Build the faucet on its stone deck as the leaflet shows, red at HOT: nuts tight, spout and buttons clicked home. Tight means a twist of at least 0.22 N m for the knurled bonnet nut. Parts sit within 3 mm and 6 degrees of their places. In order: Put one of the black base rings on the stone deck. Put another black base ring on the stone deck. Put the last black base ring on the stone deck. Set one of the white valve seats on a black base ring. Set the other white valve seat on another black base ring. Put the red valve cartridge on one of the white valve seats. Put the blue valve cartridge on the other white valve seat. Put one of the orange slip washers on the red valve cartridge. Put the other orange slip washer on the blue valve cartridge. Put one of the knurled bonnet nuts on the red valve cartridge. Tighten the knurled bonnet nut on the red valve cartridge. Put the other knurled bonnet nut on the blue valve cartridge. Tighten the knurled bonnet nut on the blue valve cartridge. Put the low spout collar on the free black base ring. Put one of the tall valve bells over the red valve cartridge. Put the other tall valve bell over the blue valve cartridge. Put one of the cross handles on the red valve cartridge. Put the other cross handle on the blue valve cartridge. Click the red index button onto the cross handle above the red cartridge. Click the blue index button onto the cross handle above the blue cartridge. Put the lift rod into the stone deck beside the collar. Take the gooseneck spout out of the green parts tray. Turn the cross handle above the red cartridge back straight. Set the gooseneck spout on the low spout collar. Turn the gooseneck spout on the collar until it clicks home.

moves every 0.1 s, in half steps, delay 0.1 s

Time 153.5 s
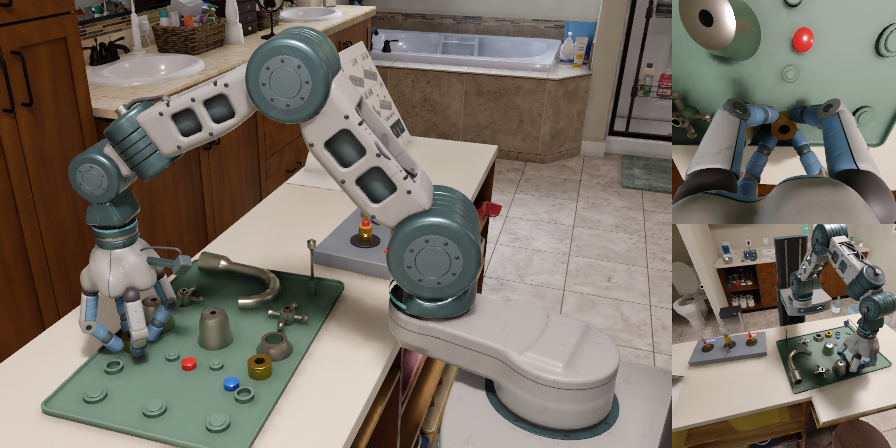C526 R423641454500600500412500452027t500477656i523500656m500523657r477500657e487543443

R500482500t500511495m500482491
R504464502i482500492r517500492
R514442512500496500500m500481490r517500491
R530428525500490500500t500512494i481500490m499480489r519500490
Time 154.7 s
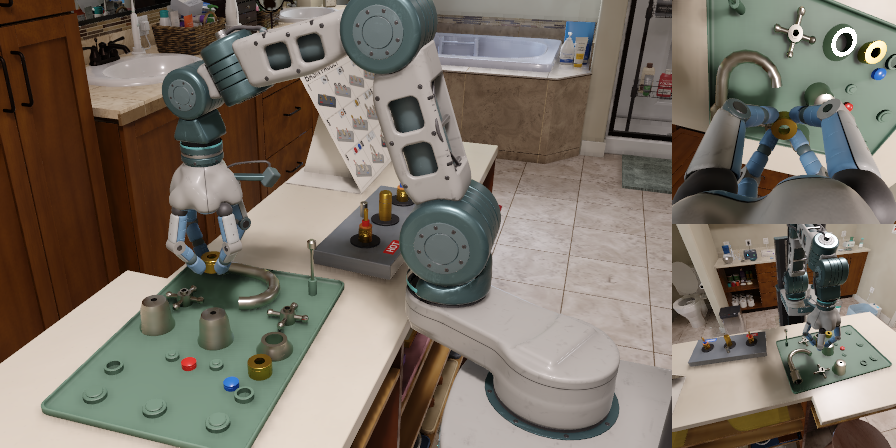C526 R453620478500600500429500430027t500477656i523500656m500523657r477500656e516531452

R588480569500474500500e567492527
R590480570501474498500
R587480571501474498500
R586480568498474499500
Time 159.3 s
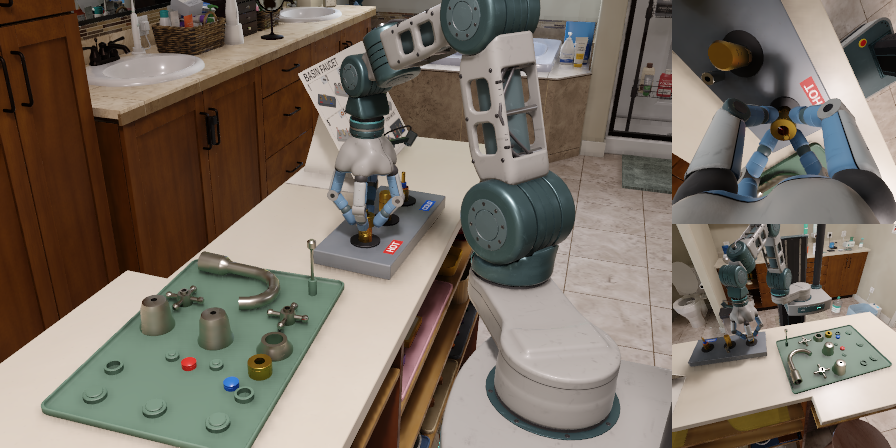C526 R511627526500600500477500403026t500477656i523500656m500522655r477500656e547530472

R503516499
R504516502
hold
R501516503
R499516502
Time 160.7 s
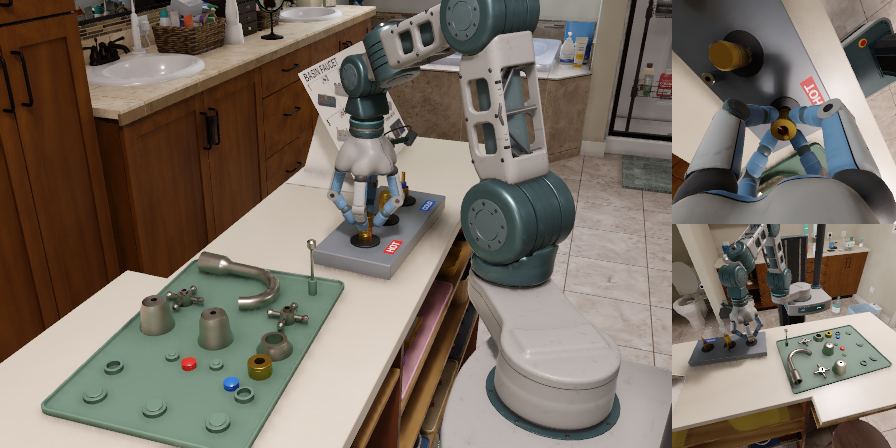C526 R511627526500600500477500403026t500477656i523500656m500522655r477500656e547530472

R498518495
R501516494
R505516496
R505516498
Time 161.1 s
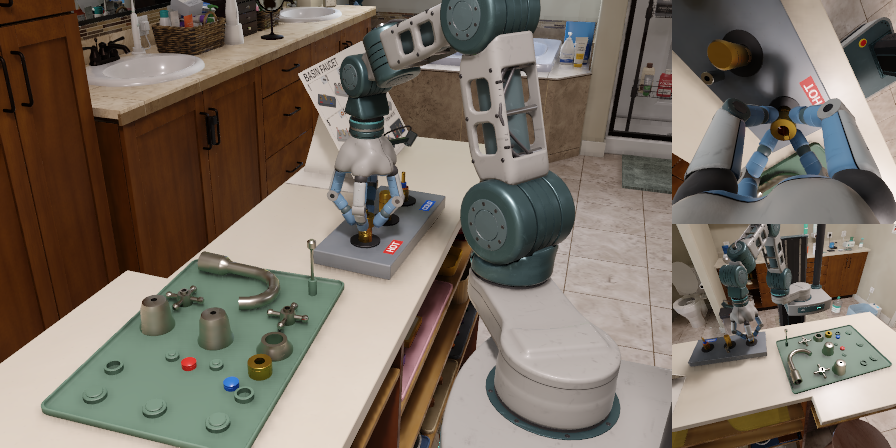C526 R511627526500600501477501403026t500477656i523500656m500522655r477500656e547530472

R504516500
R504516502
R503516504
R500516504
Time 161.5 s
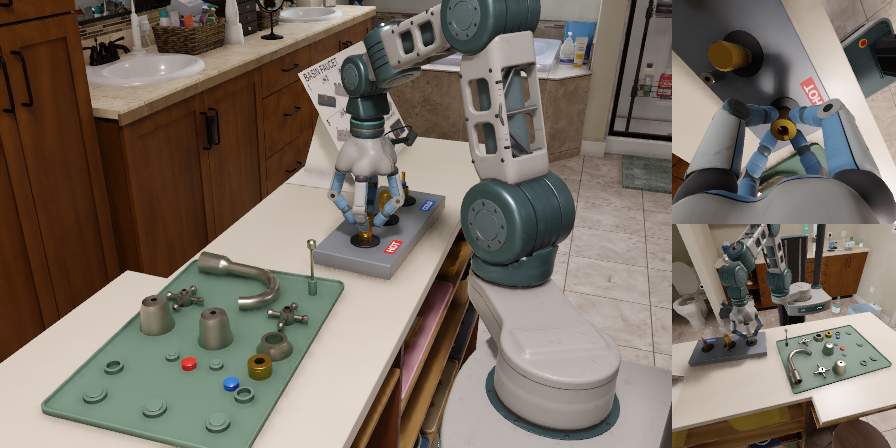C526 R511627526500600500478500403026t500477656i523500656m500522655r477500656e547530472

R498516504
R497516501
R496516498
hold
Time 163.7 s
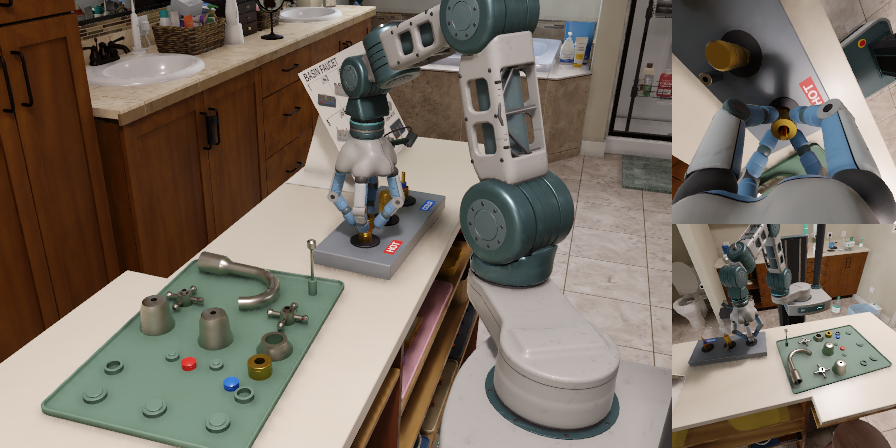C526 R511628526500600500477500403027t500477656i523500656m500523656r477500656e547530472

R500510500
hold
hold
hold
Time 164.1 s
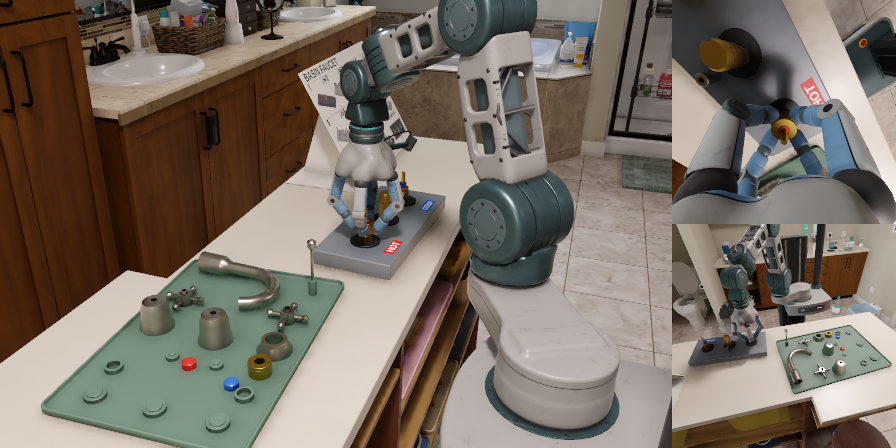C526 R511629526500600500477500403027t500477656i523500656m500523656r477500656e547530472

R500500500500546500500
R500500500500594500500
R500500500500612500500
R500500500500612500500
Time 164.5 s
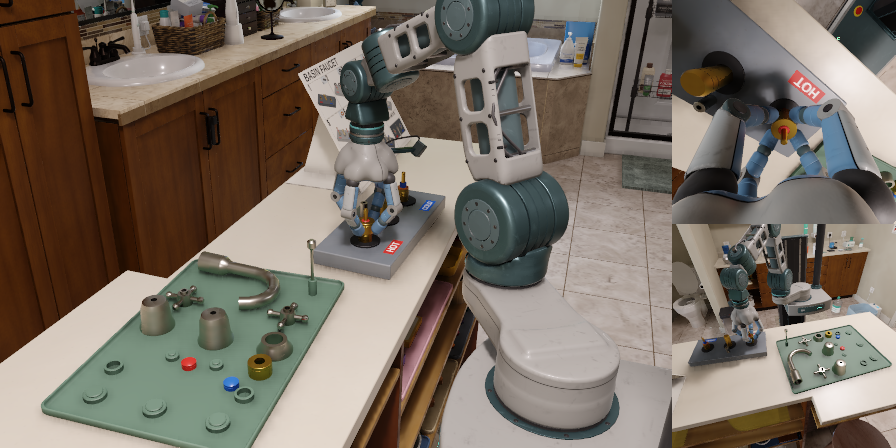C526 R511629526500600500438500421027t500477656i523500656m500523656r477500656e545530472

R501500498500612500500
R501500498500612500500
R500500500500612500500
R500500500500612500500
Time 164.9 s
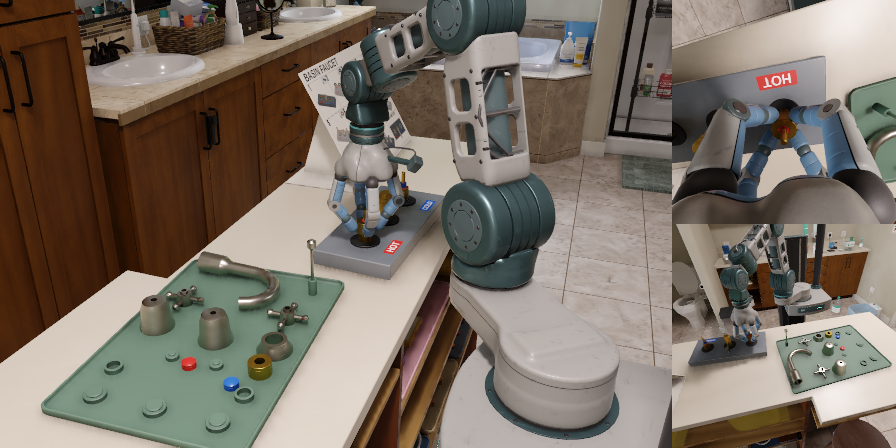C526 R511629526500600501400500492027t500477656i523500656m500523656r477500656e542530470

R500500500500612500500
R500500500500612500500
R501500498500612500500e491500495
R501500498500612500500
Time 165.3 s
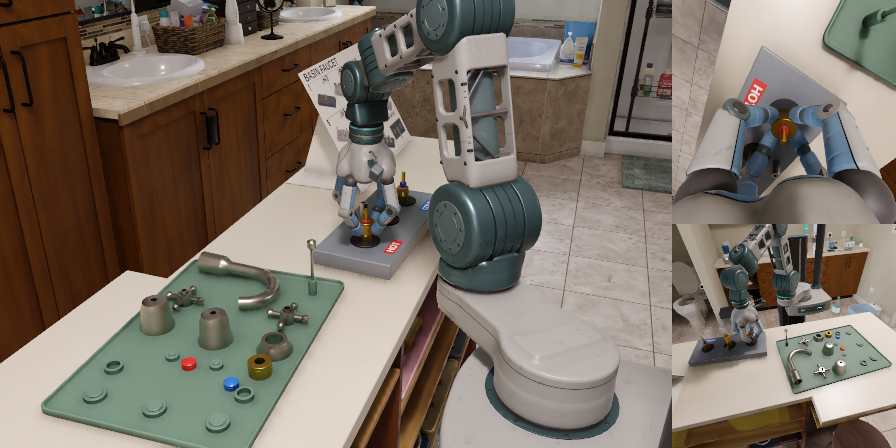C526 R511629526500600500427500569027t500477656i523500656m500523656r477500656e539530468

R500500500500610500500i478501488m500477488r521501490
R500500500500612500500
R501500498500612500500
R501500498502612501500
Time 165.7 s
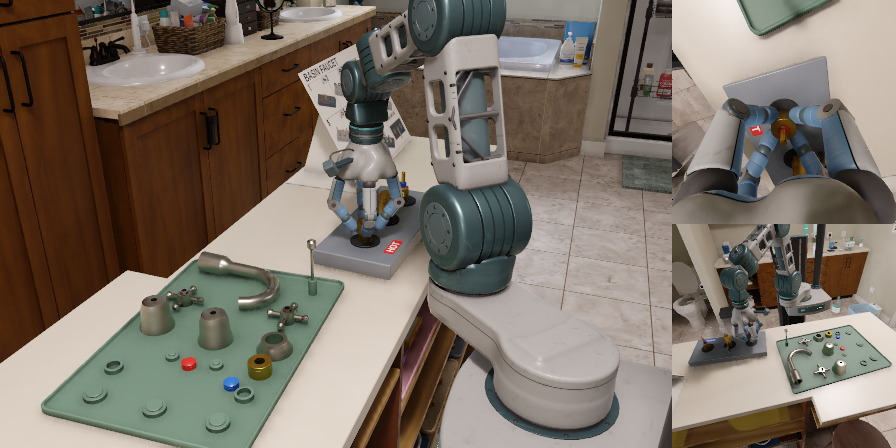C526 R511629526500600500502500600027t500477656i523500656m500523656r477500656e536530467

R501500498502612501500
R500500500500612500500
R500500500500612500500
R498500499501612498500
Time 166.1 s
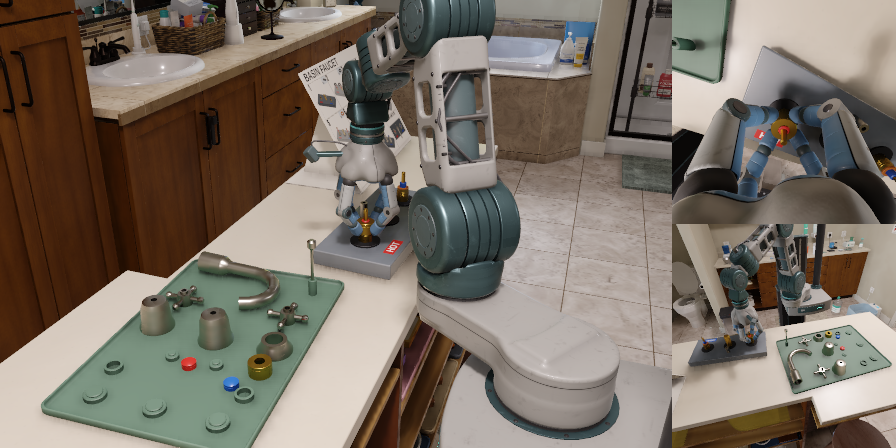C526 R511629526500600500575500566026t500477656i523500656m500523656r477500656e533530466

R500500500501612498500
R500498500500612500500
R501498498500612500500
R501500498501604498500
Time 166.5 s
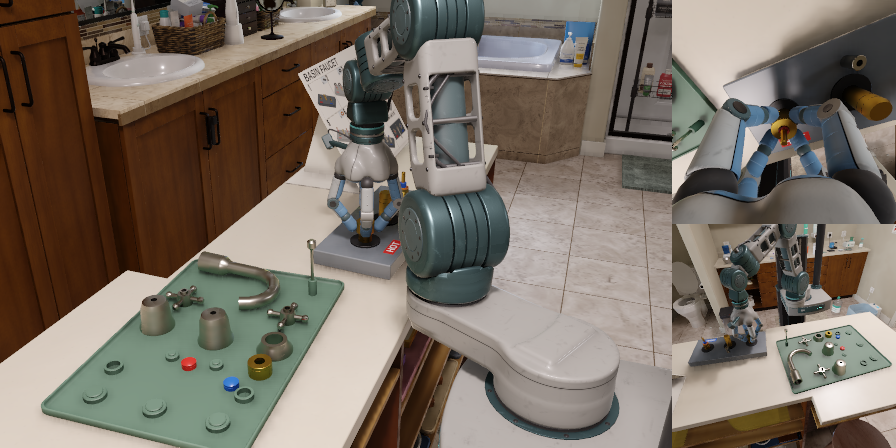C526 R511629526500600499599500489027t500477656i523500656m500523656r477500656e529531465

R500498500501566498500
hold
R500498500500504500500i477501488r521501489
hold
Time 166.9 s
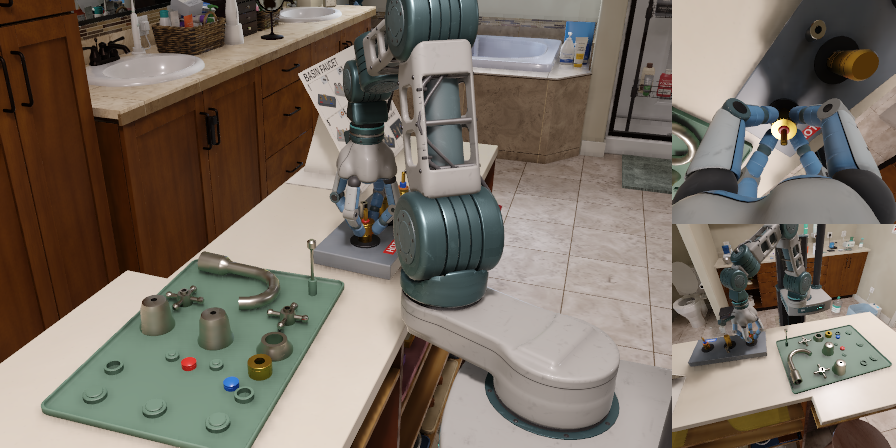C526 R511629526500600500587500452027t500477656i523500656m500523656r477500656e528531464

Rt500512495i477501488r521501489
Rt500509496i483501491m500482491r516501492
R498498499t500503499i494500498m500494498r505500498
R498498499500496500500t500499500i501500500m500501500r499500500
R498498499500494500500t500497500i503500500m500503500r497500500
R498498499500494500500t500497500r497500500
R498500499500490500500
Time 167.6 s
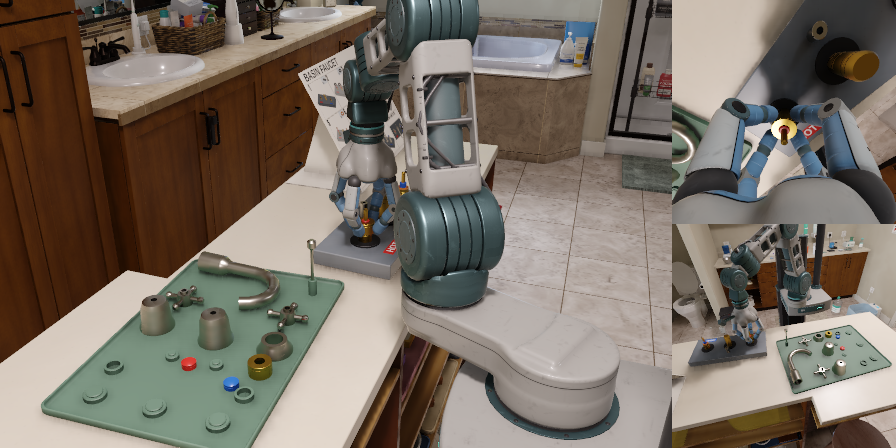C526 R511629526500600500588500453031t500475656i525500657m500525657r475500657e528531464

R500500500500478500500
R500500500500444500500
R500500500500410500500
R500500500500394500500e518496505
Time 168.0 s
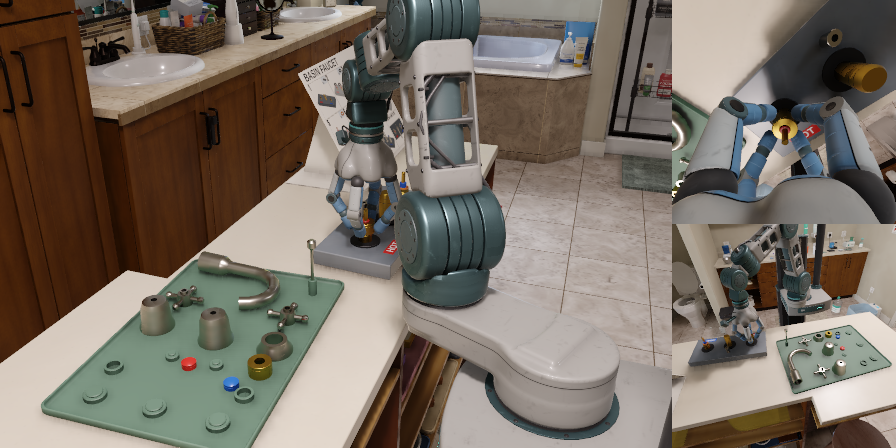C526 R511629526500600500596500473034t500473656i527500657m500526657r473500657e528531464

R500500500500390500500
R502500501500390500500
R500500500500390500500
R500500500499392502500t500499500i502500500m500502500r498500500
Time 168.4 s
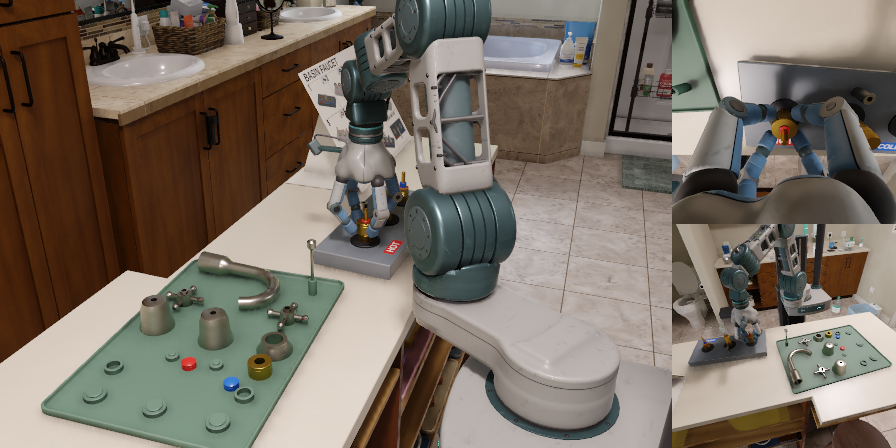C526 R511629526501600500586499551034t500473656i527500656m500527657r473500657e531530465

R500500500499392502500
R500500500500390500500
R500500500500390500500t500498501i502500501m500502501r498500501
R500500500500390500500
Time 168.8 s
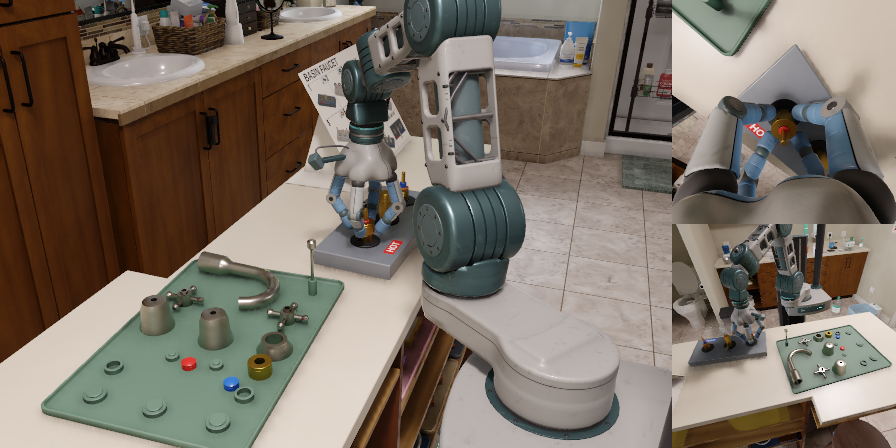C526 R511629526500600501522499597037t500472656i528500656m500528657r472500657e534530466

R500500500500390500500
R500500500500392500500
R500500500498392499500t500499500
R500500500498390499500
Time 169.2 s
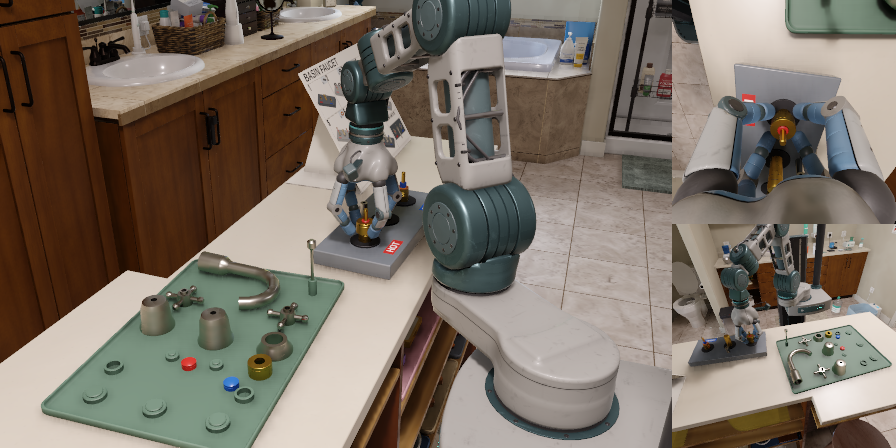C526 R511629526500600501445499583040t500471657i530500657m500530657r470500657e538530468

R500500500500390500500
R500498500500390500500
R500498500500390500500
R500500500500392500500
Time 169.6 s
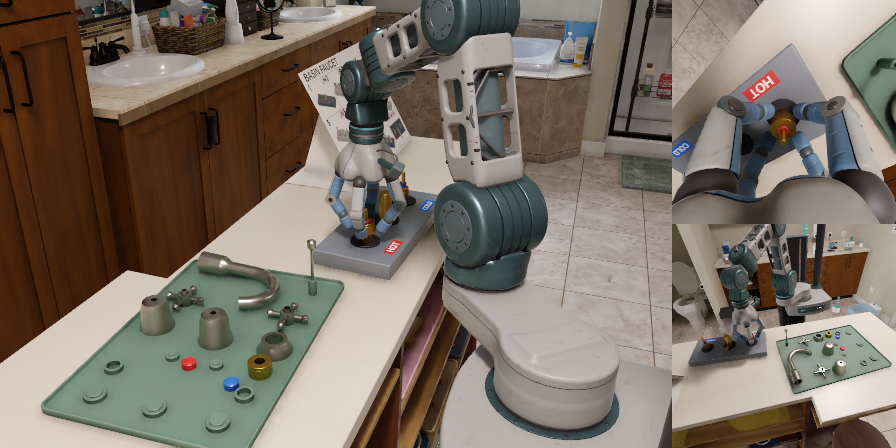C526 R511629526500600500401500517041t500470657i530500657m500530657r470500658e541530469

R500500500500392500500
R500500500500390500500
R500500500500390500500
R500500500500390500500
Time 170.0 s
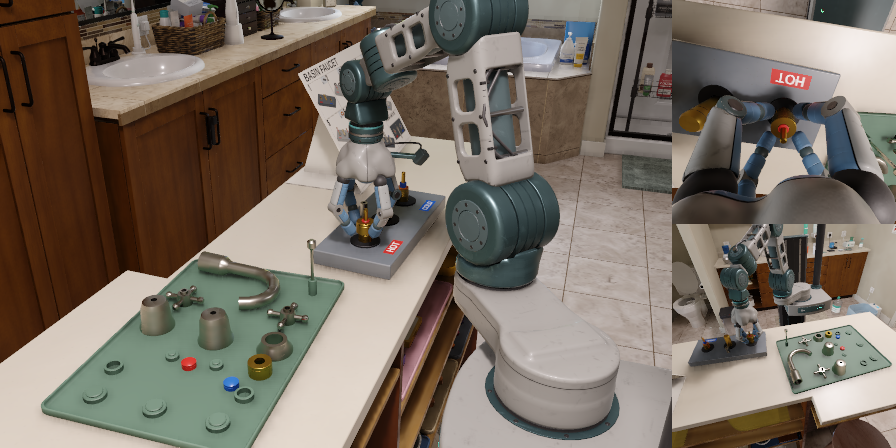C526 R511629526500600500420500440041t500470657i530500657m500530657r470500658e544530471

R500500500500398500500
R500500500500436500500
hold
hold
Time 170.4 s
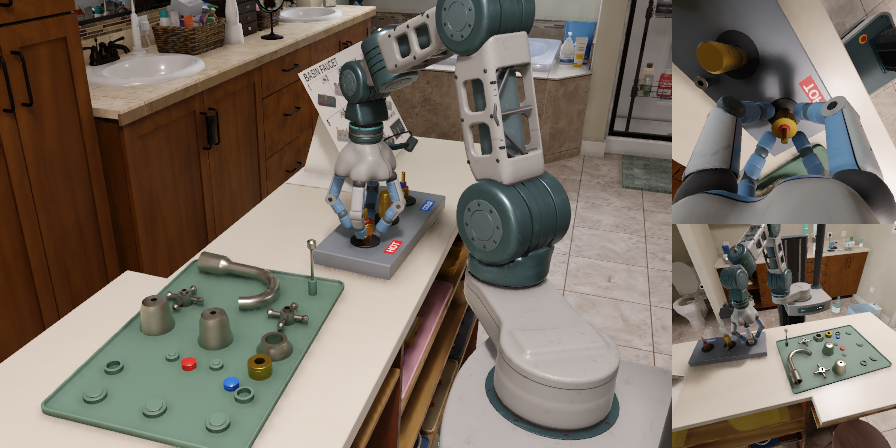C526 R511629526500600500476500403041t500470657i530500657m500530657r470500658e546531472

hold
Rt500504500i495500500m500495500r505500500
R501500498500504500500
Rt500504500i495500500m500495500r505500500
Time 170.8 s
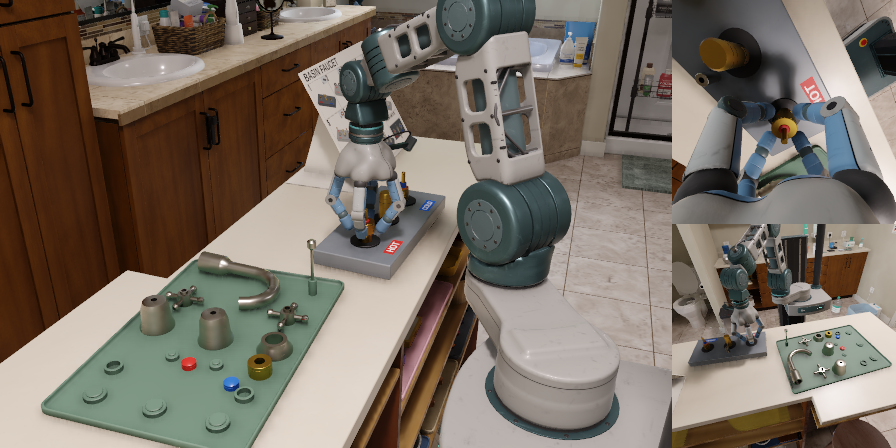C526 R511629526500600500476500403037t500472657i528500657m500528658r472500658e546530472

R500500500500506500500t500505500i495500500m500495500r505500500e507502504
R499500502500512500500t500501500i499500500m500499500r501500500
R500500500499522502500t500506498i490500496m500491496r509500496
R500500500500556500500t500510495i482500491m500482491r518500491
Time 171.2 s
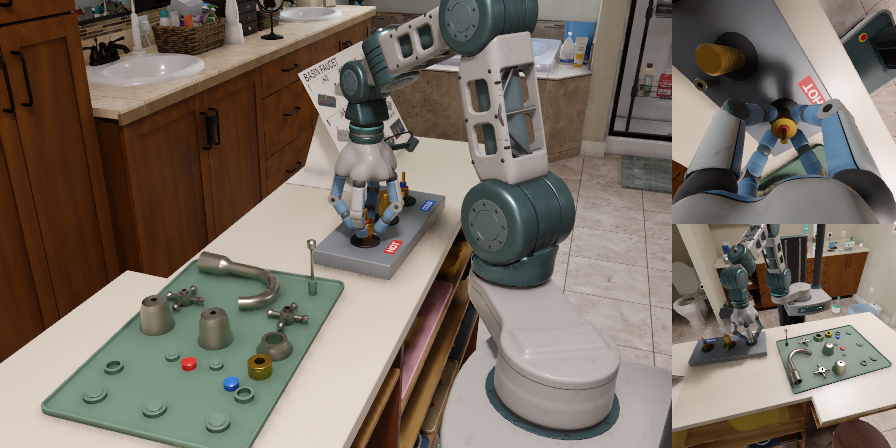C526 R511629526500600500469500405031t500475658i525500658m500525658r475500658e547531472

R500500500500590500500
R500498500500606500500t500510495i482500491
R500498500500610500500t500511495i480500490m500481491r519500491
R500498500500610500500t500512494i478500489m500479489r521500489
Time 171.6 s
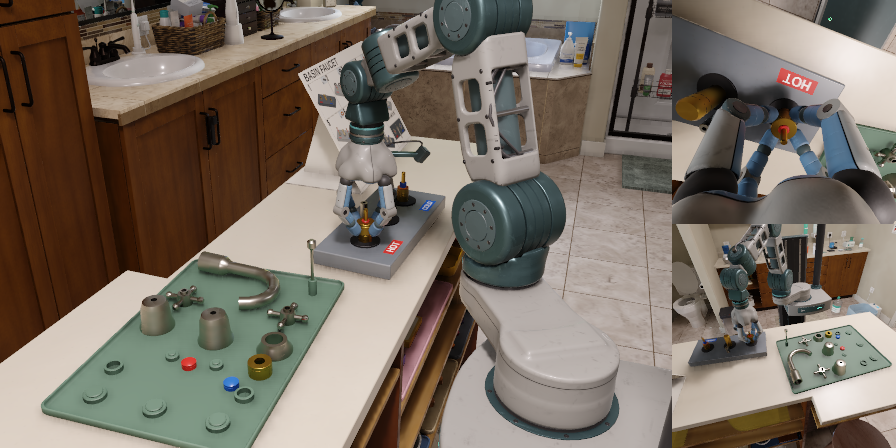C526 R511629526500600500418500443028t500476656i523500657m500523657r477500657e545530471

R501498498500610500500t500513494i477500488m500478488r522500488
R499498497500610500500
R499498497500610500500
R499498497500610500500
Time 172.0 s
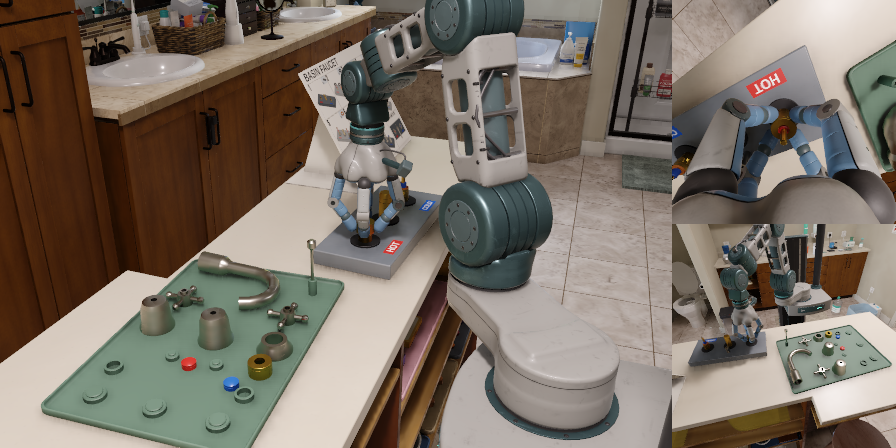C526 R511629526500600500402499521027t500476656i523500657m500522657r477500657e542530470

R499498497498610499500
R499498497498608499500
R499498497500608500500
R499496497500610500500
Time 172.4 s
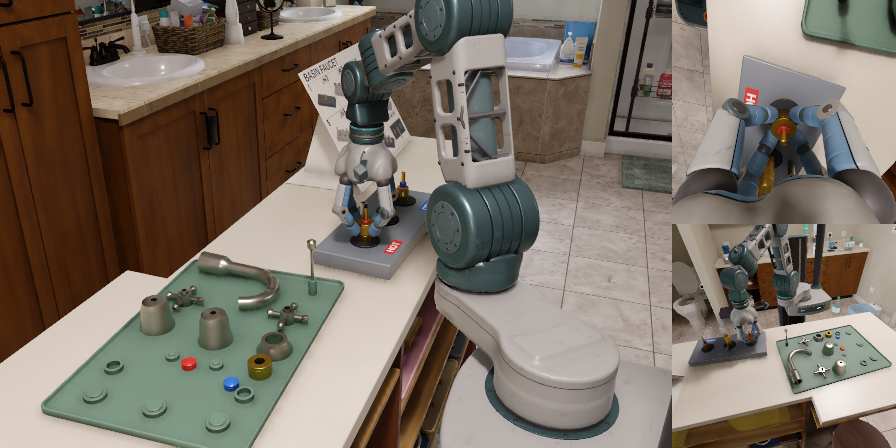C526 R511630526500600500448500585027t500476656i523500657m500522657r477500657e538530468

R499496497500610500500
R499498497500610500500
R499496497500610500500
R498496499500608500500
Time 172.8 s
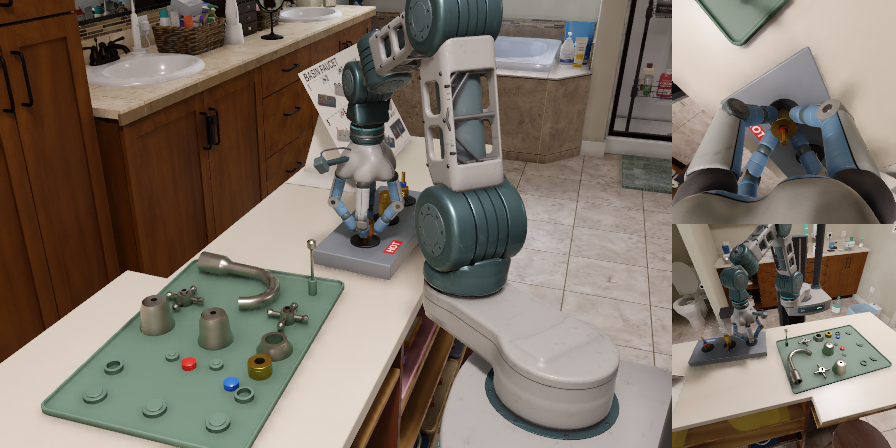C526 R511630526500600500527500596027t500476656i523500657m500523657r477500657e535530466

R496496498500608500500
R496496498500610500500
R496496498500610500500
R498496499500608500500
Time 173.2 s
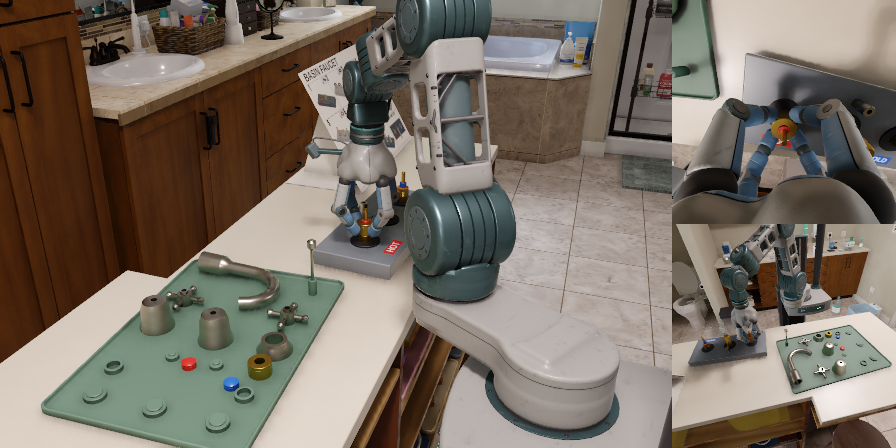C526 R511630526500600500588500547027t500476656i523500657m500523657r477500657e531530465

R498496499500608500500
R498496499500610500500e493500496
R498496499500602500500
R498496499500564500500
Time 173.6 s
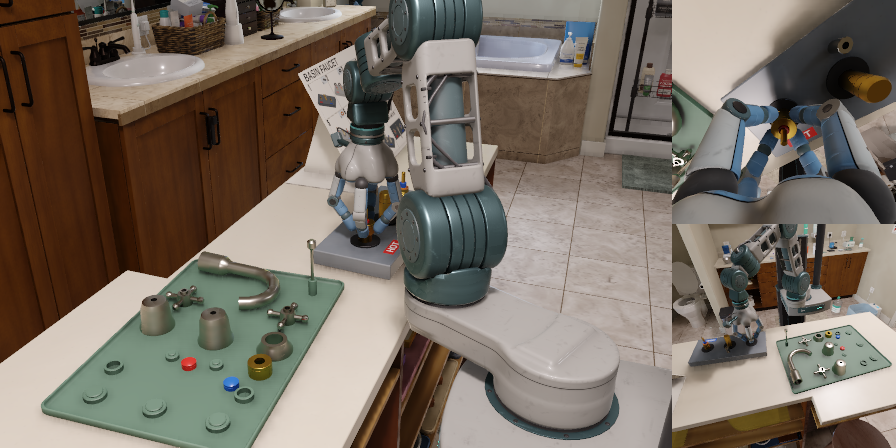C526 R511630526500600500595500469027t500476656i523500657m500522657r477500657e529531464

R498496499501524498500
hold
hold
R498498499499496502500t500509496i482500491m500484492r517500492
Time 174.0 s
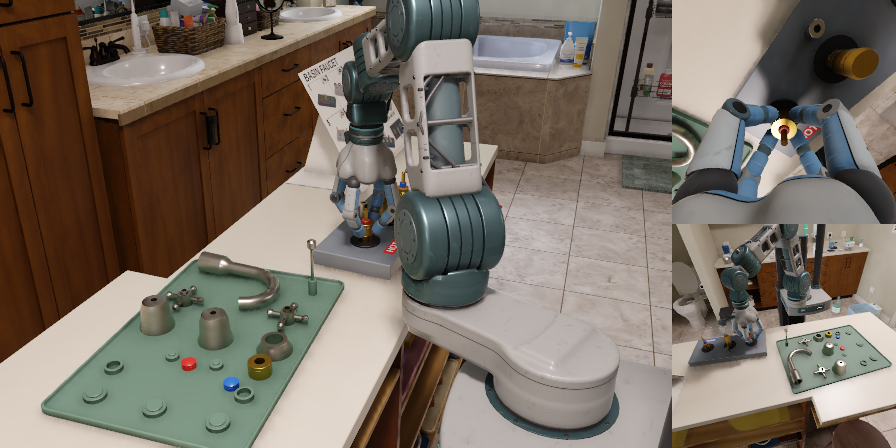C526 R511630526501600500587500451027t500476656i523500657m500522657r477500657e528531464

Rt500503499i494500498m500494498r506500498
R498498499500494500500t500499500i501500500m500501500r499500500
R498498499500494500500t500497500i503500500m500503500r497500500
R498500499500488500500t500496500i503500500m500503500r496500500
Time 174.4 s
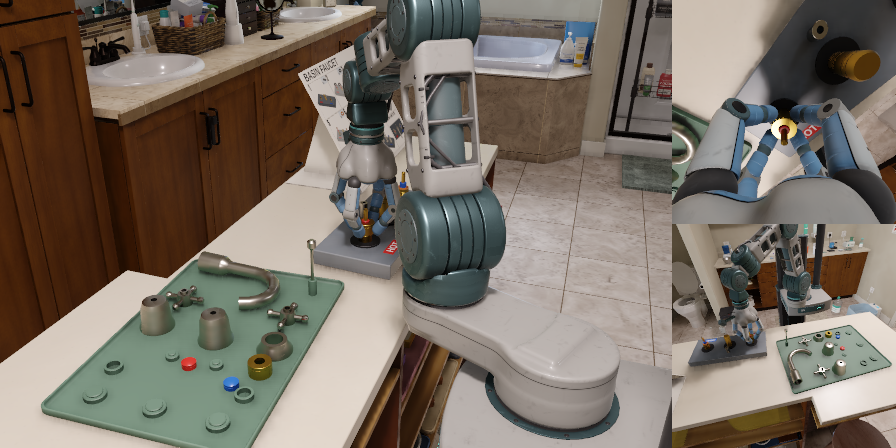C526 R511629526500600500589500454030t500475657i525500658m500524657r476500657e528531464

R500500500500478500500
R501500498500444500500t500499500r498500500
R501500498500410500500
R500500500500394500500i501500500m500501500r499500500
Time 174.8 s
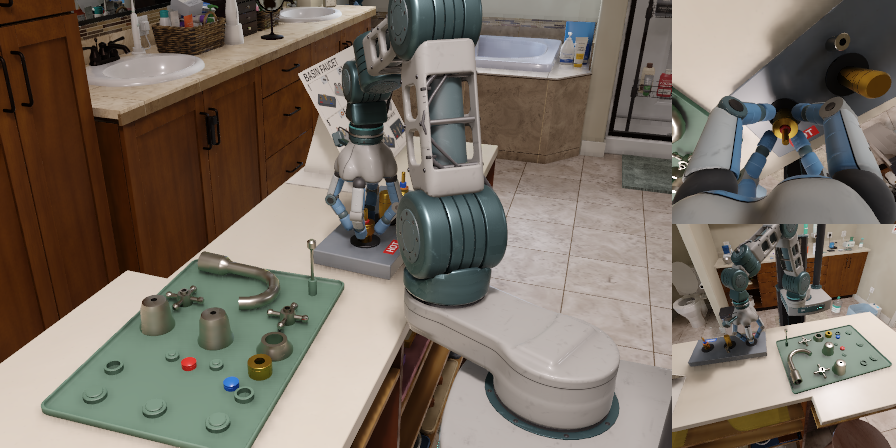C526 R511629525500600500598500482036t500472657i527500658m500527657r473500657e529531464

R502500501500390500500i502500500m500502500
R500500500500390500500r499500500
R500500500500390500500t500499501r499500500
R500500500498390499500m500501500r499500500
